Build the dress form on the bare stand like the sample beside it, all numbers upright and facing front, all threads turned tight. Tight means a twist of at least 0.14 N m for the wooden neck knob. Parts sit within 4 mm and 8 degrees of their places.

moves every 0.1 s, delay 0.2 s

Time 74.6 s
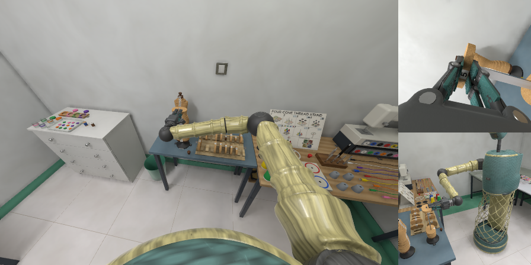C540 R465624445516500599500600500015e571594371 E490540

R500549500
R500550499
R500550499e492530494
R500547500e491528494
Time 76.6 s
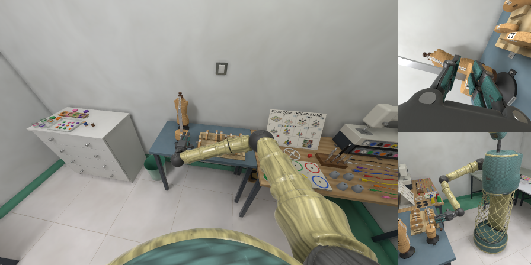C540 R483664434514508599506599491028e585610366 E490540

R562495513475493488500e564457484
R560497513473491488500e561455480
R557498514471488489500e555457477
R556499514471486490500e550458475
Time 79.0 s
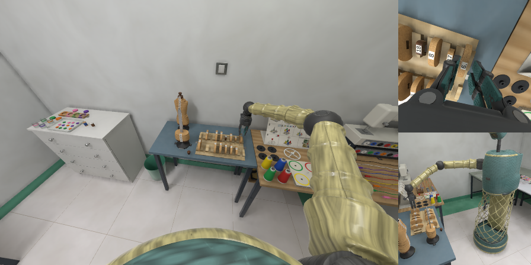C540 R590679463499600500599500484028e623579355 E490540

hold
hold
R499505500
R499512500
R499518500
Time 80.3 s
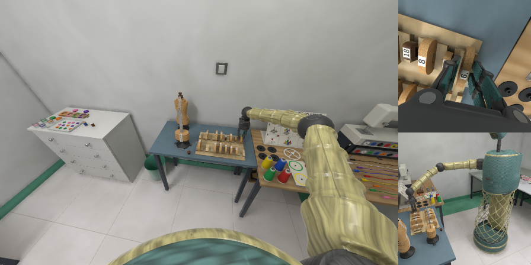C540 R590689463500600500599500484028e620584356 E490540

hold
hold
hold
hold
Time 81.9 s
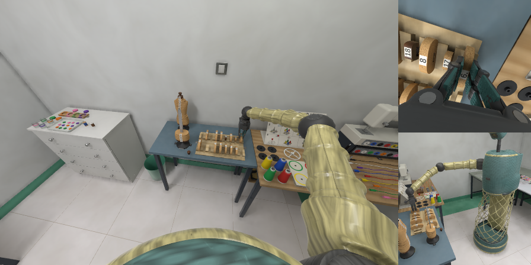C540 R590686463500600500599500484015e621581355 E490540

R491445498501501501500
R482442495503503503500
R470444492507507506500
R461450489512510509500
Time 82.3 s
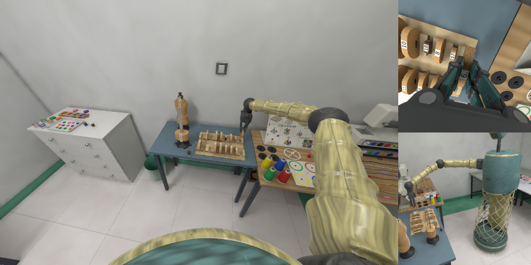C540 R588665462499600502598502483015e627570351 E490540

R455455488516514512500
R453461489519517514500
R453466490520518515500e525492477
R453470490520517515500e520496481
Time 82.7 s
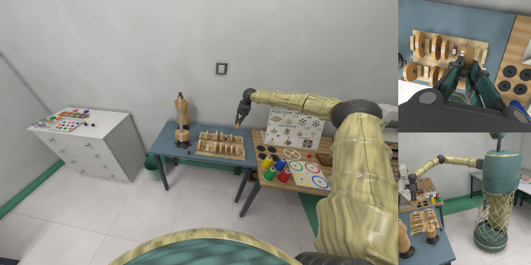C540 R571643458487596523592520468015e639560342 E490540

R456474490519515514500e513496487
R458477491517514513500e508498492
R461479492516514513500e503504498
R461481492516514512500e500509502
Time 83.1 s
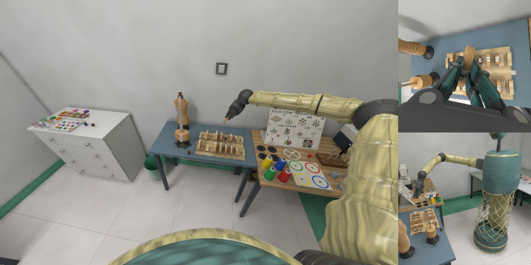C540 R551630453478581554575549456015e645558336 E490540

R460482492517514512500
R458482493518515512500
R453480493519516513500e480523521
R449480492521517514500
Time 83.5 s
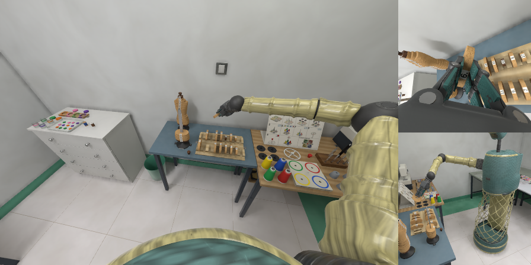C540 R534622450479561576554572457015e642563339 E490540

R447481492522519515500
R444482492522519515500
R442483493522518514500e436528541
R441485494520517513500
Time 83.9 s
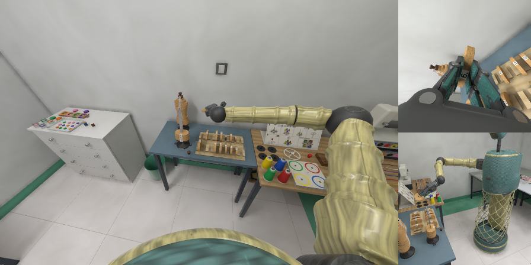C540 R512613446492531595526592472015e625573353 E490540

R439490495516515511500
R438493496513512508500e424519528
R445499498508507505500
R454505501504504502500
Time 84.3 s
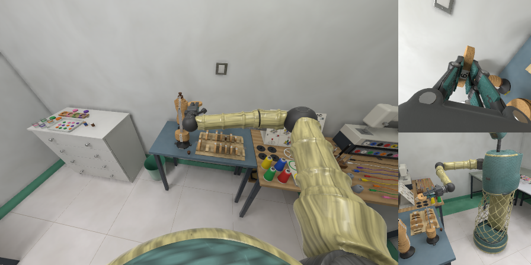C540 R487607444511505599503600494015e594583367 E490540

R466508503
R476511503500500500500
R484512503
R491511502
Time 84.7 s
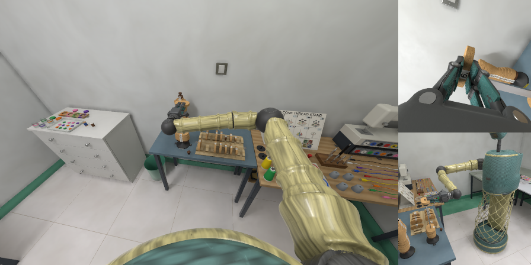C540 R469609444516500599500600500015e576586371 E490540

R496507501
hold
hold
hold
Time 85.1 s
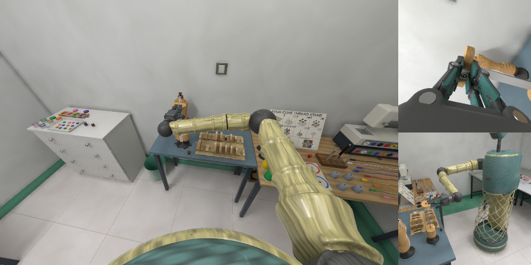C540 R465613445516500599500600500015e573588372 E490540

hold
R500500500
hold
R500500500
hold
R500500500
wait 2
R500502499
R500503499
R500504500
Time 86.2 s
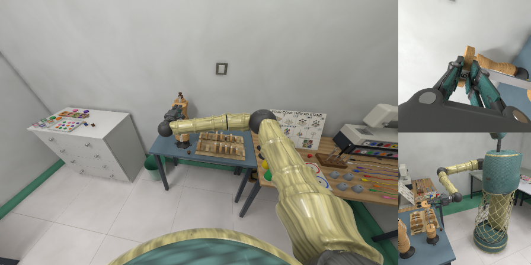C540 R465613445516500599500600500015e573588372 E490540

R500505500
R499506499
R499505499
R500505500
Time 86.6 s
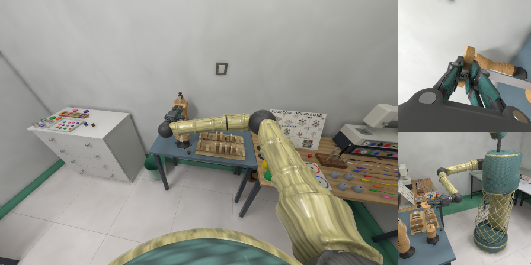C540 R465615445516500599500600500015e573589372 E490540

R500505500
R500505500
R499505499e501508499
R499504499e501507499
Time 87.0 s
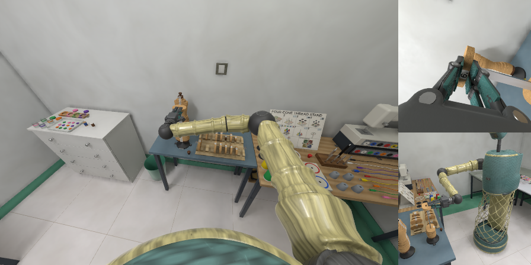C540 R465618445516500599500600500015e573590371 E490540

Re500502500
hold
hold
R500507500
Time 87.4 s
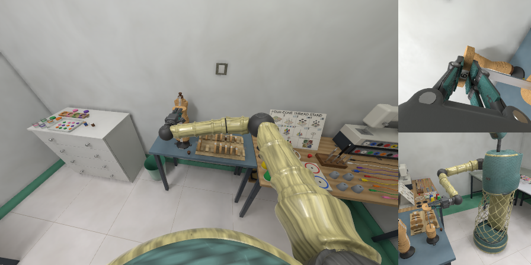C540 R465619445516500599500600500015e573591371 E490540

R500517500
R500529500
R500537500
R500543500
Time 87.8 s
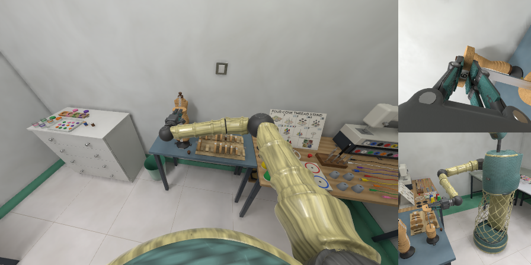C540 R465624445516500599500600500015e572595371 E490540

R500547500e493527496
R500547500e493528495
R500547499e492526495
R500542499e492523495
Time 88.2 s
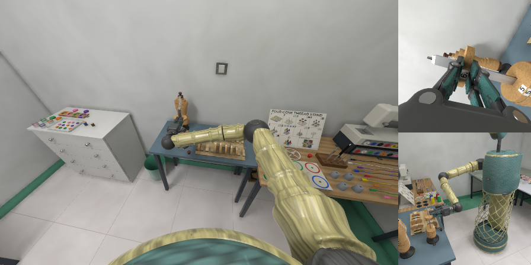C540 R465643445516500599500600500015e568606369 E490540

R500538499
R500527500
R500517500500500500510
R499508500500500500507
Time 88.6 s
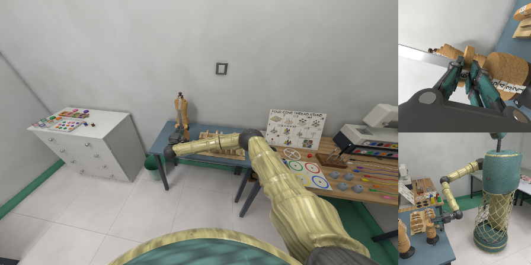C540 R465662445516500599500600500015e565615367 E490540

hold
hold
hold
hold
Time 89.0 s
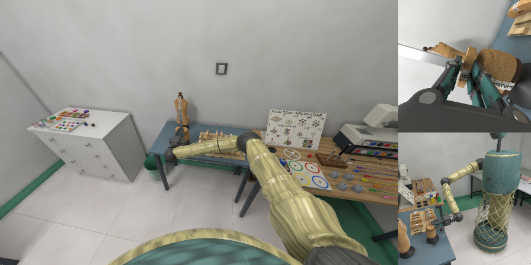C540 R465665445516500599500600500022e564616367 E490540

R498502489
R499503478
R512498471499500499500
R528490471497499498506
R544488478492497495500e554482497
